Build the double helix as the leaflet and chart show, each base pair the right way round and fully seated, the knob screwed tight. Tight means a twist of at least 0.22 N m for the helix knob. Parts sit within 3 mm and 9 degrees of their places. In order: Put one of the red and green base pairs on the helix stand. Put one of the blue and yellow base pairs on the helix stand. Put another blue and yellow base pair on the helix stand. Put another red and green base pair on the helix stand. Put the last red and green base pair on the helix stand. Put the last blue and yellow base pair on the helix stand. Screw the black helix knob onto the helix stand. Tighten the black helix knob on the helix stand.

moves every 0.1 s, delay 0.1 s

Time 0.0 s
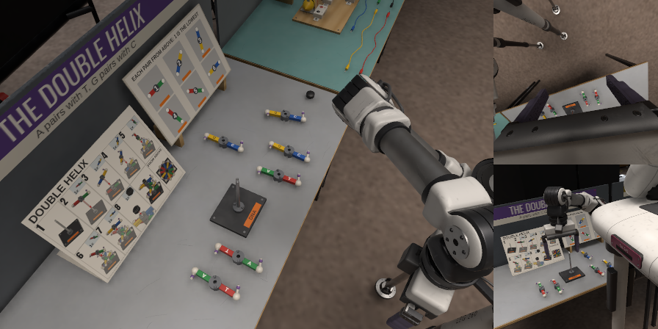C556 R567653286501600500442500418110e557629370

hold
B504498502
B513491507
B526483515
B539475522
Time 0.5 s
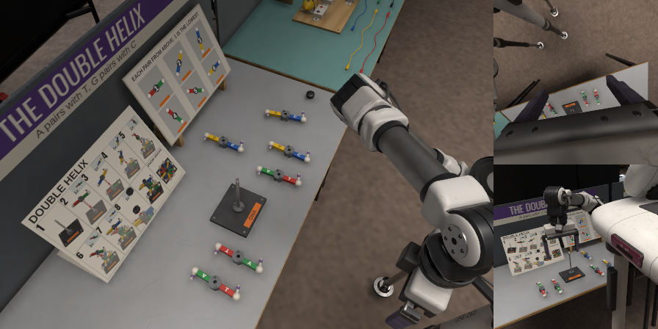C556 R567653287500600500443501418110e556629371

B548470527
B553467529
B552467529
B548470526
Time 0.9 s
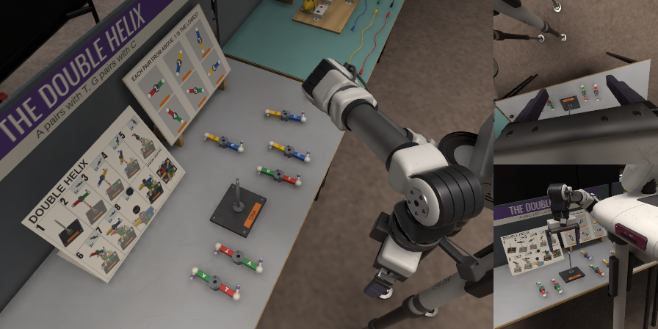C556 R557653302501600500450500413110e540629385

B539475522
B527483515
B513492508
hold
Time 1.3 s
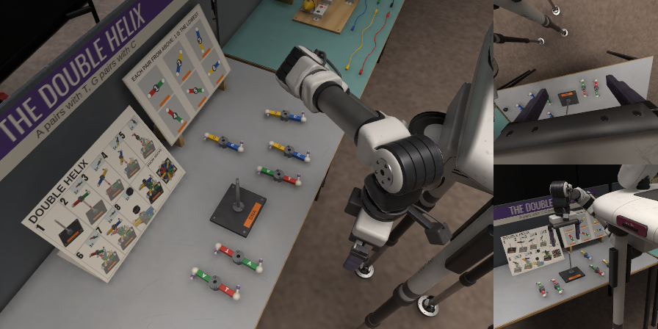C556 R552653310501600500454500411110e531629391

hold
hold
hold
hold
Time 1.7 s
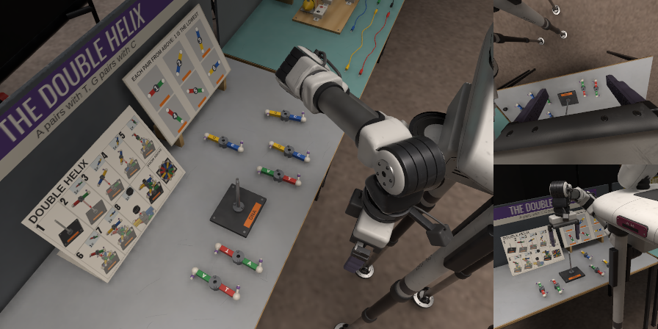C556 R552653309501600500455500411110e530629391

hold
R498508509499500499460
R495517519499500497460
R490529532498500495460
R488536541497499494500e505538551
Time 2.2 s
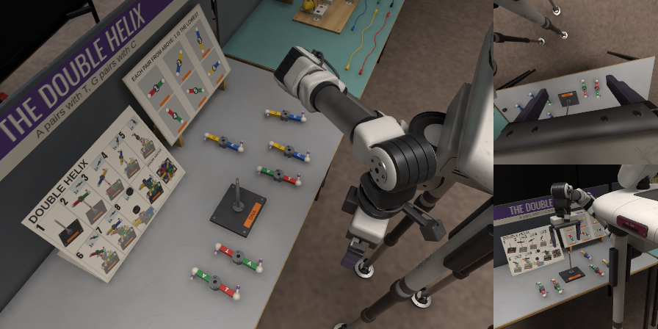C556 R551657314503600499455500411103e529636399

R487542547497499494460e519535565
R487543550497499493460e538522571
R487544551497499493466e544523567
R487544551497499493500e547525560
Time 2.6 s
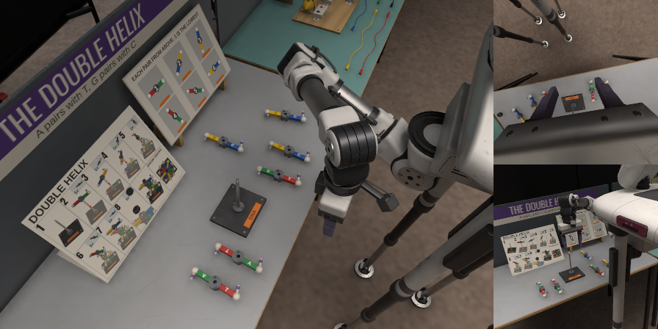C556 R546672331511599495456500410070e536646419

R486545550497499493500e546529551
R486545550497500493500e548527544
R486544550497499492500e547527538
R486544550497499493500e546521530
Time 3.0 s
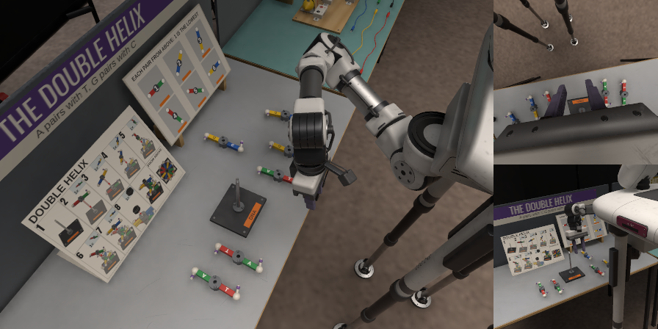C556 R540690351521597490456500410036e555657441

R485544550497499493500e542521524
R485544550497499493500e537515518
R485544550497499493500e530517513
R485545550497499493500e525507509
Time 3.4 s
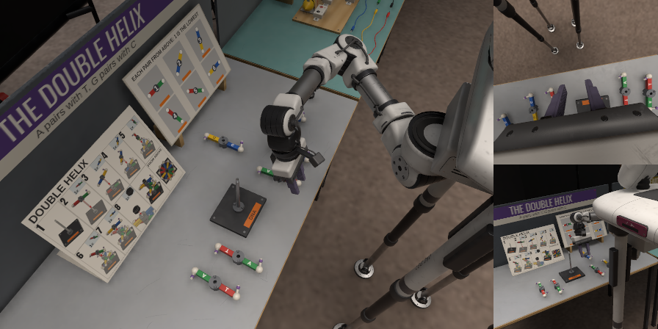C556 R535708371531594485458500409036e572666451

R485545550497500493500e520508507
R485544551498500494500e512514504
R485543548498499494500e505508502
R486541545498499494500e499503500
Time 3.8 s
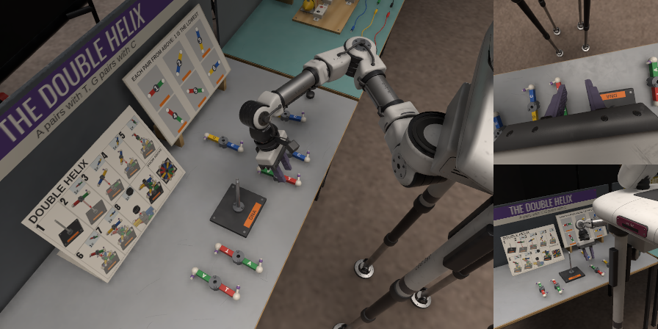C556 R528729394542589481458500409036e581672454

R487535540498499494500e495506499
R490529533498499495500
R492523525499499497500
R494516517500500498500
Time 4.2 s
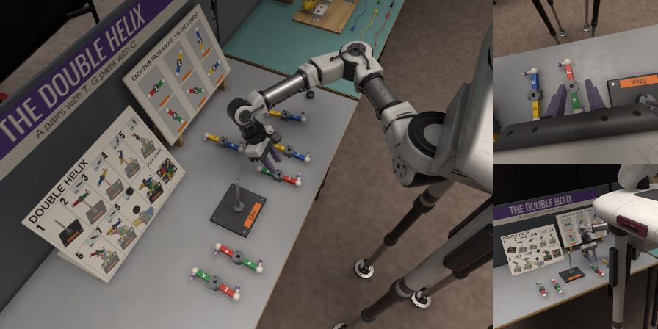C556 R524741408548585478459500409036e580674454

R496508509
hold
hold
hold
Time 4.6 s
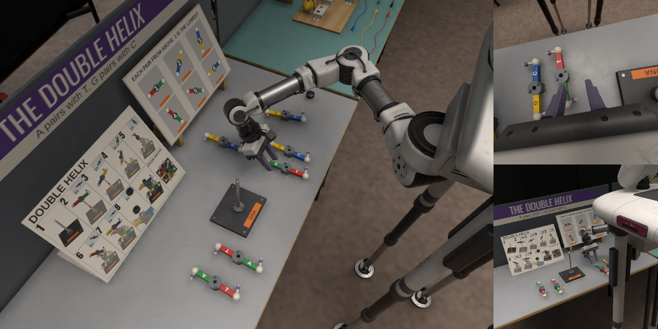C556 R523746413550584478459500409036e578677453

hold
R505499506
R510499512
R515498518500501500500
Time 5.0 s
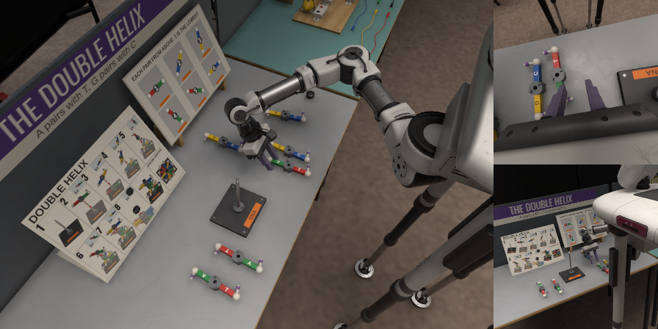C556 R524745415550584478459501409036e579677453

R516498519
R514499517499501500500
R510500512e511489502
R505500506
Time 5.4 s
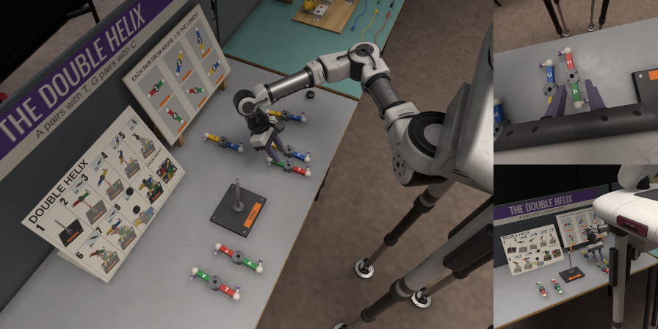C556 R530745421549584477458500409036e587676455

hold
hold
hold
hold
R500506500
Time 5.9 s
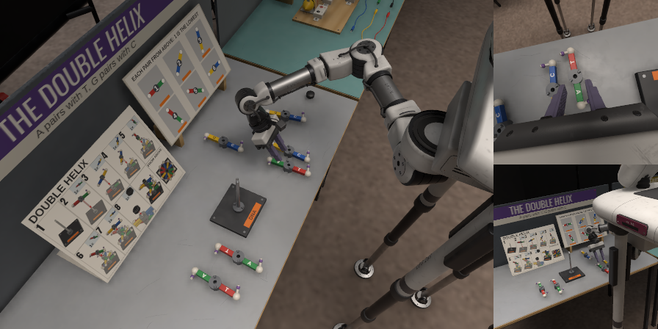C556 R531745422549584477458500409036e588673455

R500514501
R500521501
R500524501501501500500
R500522500
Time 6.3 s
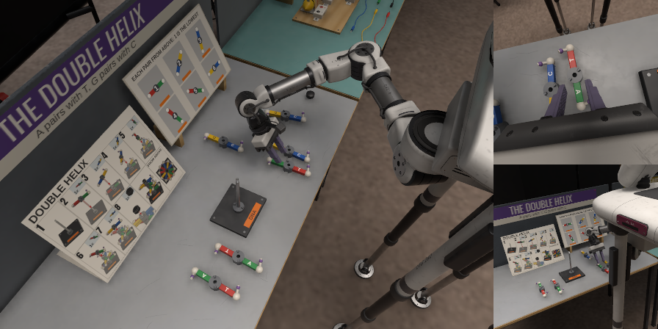C556 R531749423549584477458500409036e587676455

R500519500
R500514500
R500510500
R500505500
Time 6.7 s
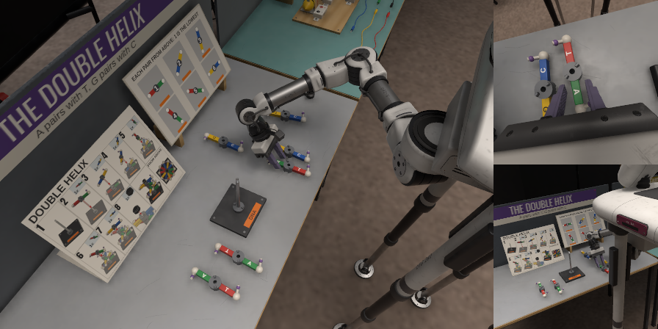C556 R531757423549584477457500410036e586680455

R500502500
hold
hold
R500500500500500500464
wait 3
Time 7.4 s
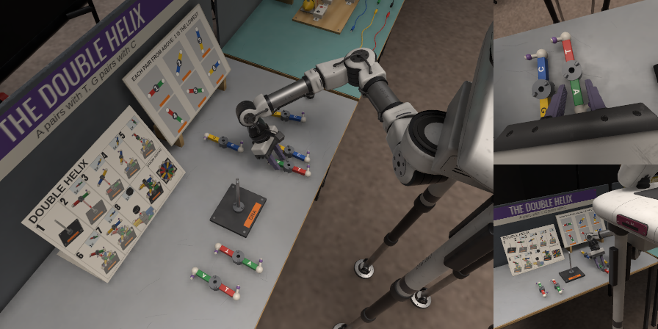C556 R531759423549584477457501410030e586680455

hold
hold
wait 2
R500494500
R500482499
